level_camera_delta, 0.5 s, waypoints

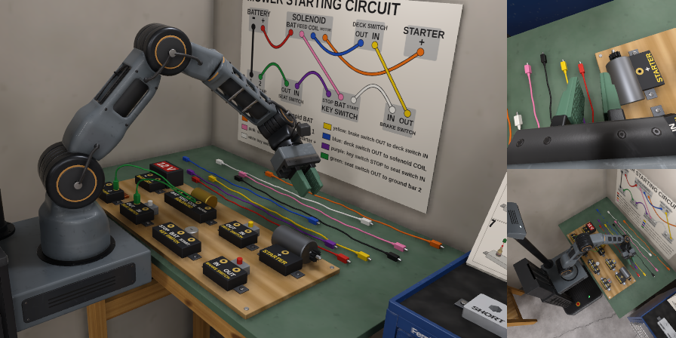R 148 445 1092, 43 60 -68, -84 -1 -54, 24. Base. Camera 1448, 2 35 94, 100 -4 0

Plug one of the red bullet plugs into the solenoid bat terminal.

R536593487488476491500
